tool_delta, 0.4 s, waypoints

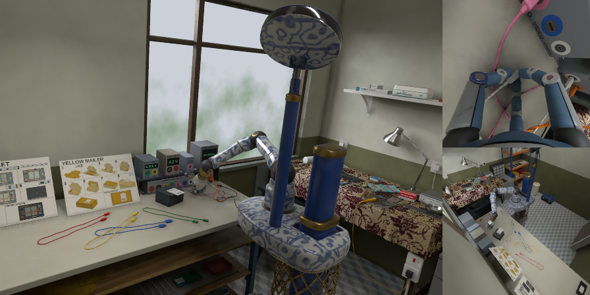R -90 799 1903, -26 82 51, 59 -29 76, 13, tips 0 -16 146, 12 7 145, -12 7 145. Base. Camera 818, 2 26 97, 100 -9 0

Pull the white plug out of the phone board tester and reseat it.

R498499499483528500498t500501499i500500500m502498499 B500500500
